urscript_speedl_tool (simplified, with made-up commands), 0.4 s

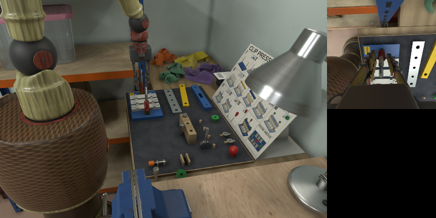R -99 509 989, 0 100 0, 98 0 20, 31. Camera 551, 0 55 84, 100 0 0

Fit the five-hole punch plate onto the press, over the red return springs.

speedl(in_tool([-0.147, 0.037, -0.042, -0.02, -0.01, 0.00]), a=5)
rq_move(152)
